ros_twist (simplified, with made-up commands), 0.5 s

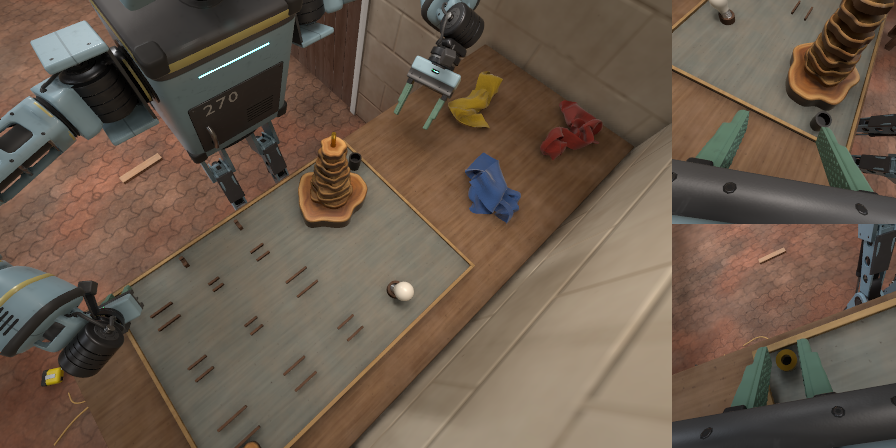R 287 -495 38, -68 10 -73, 15 99 0, 28. L 418 291 204, 19 -68 -71, -96 -27 0, 70. Base. Camera 706 -228 794, -29 29 -91, 64 76 4

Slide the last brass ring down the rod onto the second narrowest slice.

right_twist: {linear: {x: -0.001, y: 0.000, z: -0.012}, angular: {x: 0.00, y: 0.00, z: 0.00}}
right_gripper: {position: 0.000}
left_twist: {linear: {x: 0.000, y: 0.000, z: 0.000}, angular: {x: 0.00, y: 0.00, z: 0.00}}
left_gripper: {position: 0.070}
cmd_vel: {linear: {x: 0.000, y: 0.000}, angular: {z: 0.000}}
